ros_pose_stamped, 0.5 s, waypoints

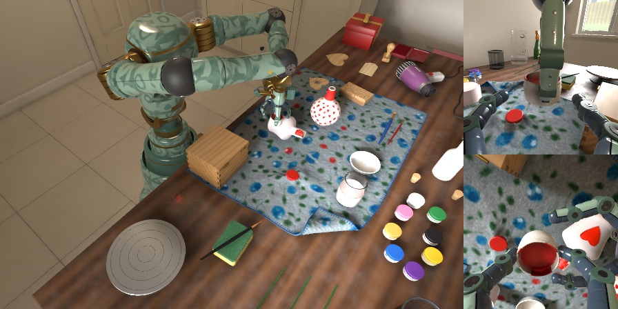R 452 53 904, -1 0 -100, -59 81 0, 30, tips 0 -23 97, 0 18 97. L 445 69 894, 59 -81 0, -81 -59 -1, 54, tips 0 32 97, 0 -32 97. Camera 751 -527 1463, -41 52 -75, 79 62 0
right_pose: {position: {x: 0.4523, y: 0.0527, z: 0.9044}, orientation: {x: 0.308, y: -0.951, z: 0.000, w: 0.003}}
right_gripper: {position: 0.0304}
right_thumb: {thumb_x: 0.0000, thumb_y: -0.0230, thumb_z: 0.0966}
right_index: {index_x: 0.0000, index_y: 0.0184, index_z: 0.0967}
left_pose: {position: {x: 0.4449, y: 0.0693, z: 0.8942}, orientation: {x: 0.630, y: -0.322, z: 0.632, w: 0.318}}
left_gripper: {position: 0.0538}
left_thumb: {thumb_x: 0.0000, thumb_y: 0.0324, thumb_z: 0.0966}
left_index: {index_x: 0.0000, index_y: -0.0322, index_z: 0.0968}

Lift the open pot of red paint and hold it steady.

right_pose: {position: {x: 0.4522, y: 0.0528, z: 0.9050}, orientation: {x: 0.309, y: -0.951, z: 0.000, w: 0.003}}
right_gripper: {position: 0.0155}
right_thumb: {thumb_x: 0.0000, thumb_y: -0.0154, thumb_z: 0.0953}
right_index: {index_x: 0.0000, index_y: 0.0081, index_z: 0.0936}
left_pose: {position: {x: 0.4525, y: 0.0596, z: 0.8950}, orientation: {x: 0.630, y: -0.321, z: 0.632, w: 0.317}}
left_gripper: {position: 0.0541}
left_thumb: {thumb_x: 0.0000, thumb_y: 0.0326, thumb_z: 0.0966}
left_index: {index_x: 0.0000, index_y: -0.0325, index_z: 0.0968}
